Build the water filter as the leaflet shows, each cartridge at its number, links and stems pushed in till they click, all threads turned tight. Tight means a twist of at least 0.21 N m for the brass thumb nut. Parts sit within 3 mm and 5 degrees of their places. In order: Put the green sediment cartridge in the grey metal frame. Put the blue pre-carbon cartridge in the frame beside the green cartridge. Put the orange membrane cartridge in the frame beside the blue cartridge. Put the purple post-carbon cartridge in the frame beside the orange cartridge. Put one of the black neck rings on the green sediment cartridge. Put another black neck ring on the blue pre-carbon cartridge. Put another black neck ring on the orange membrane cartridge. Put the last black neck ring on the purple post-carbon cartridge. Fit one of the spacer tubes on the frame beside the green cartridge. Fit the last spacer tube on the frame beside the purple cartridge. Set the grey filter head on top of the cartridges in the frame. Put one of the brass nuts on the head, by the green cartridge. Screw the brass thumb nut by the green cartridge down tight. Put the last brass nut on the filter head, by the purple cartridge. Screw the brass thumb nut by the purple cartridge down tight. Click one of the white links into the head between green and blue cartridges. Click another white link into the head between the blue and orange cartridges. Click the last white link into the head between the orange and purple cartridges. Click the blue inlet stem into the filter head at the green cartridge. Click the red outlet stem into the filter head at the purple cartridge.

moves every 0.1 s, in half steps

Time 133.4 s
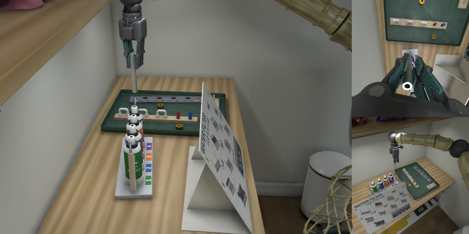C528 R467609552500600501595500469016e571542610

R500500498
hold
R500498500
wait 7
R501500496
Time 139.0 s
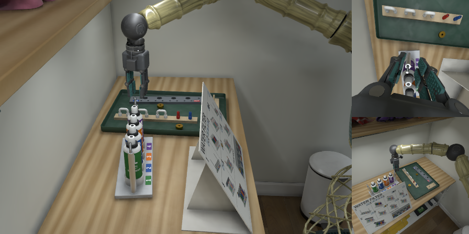C528 R468634551500600500596500473042e568552613

R512464538500482500537
R513480544500478500500
R514492546500474500500
R512502549500470500500e515510544
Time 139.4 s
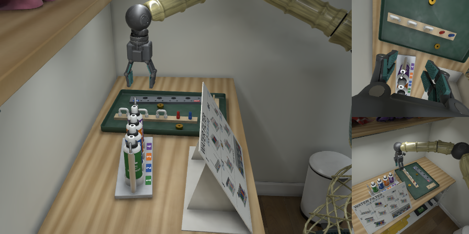C528 R471630560499600500600501490069e572550620

R514508550500468498500e516514546
R515514554500466498500e518514545
R516518556500464500500e518516547
R518522556502462500500e520518547
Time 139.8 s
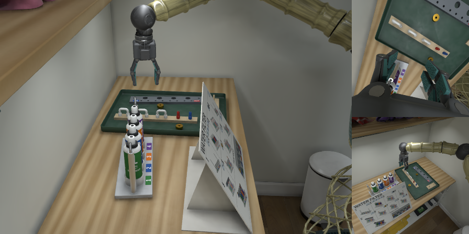C528 R474633572500600499599500516069e576553631

R518524556502462500500e520520547
R515526554500464500500
R515526554500464500500
R517526554500462500500
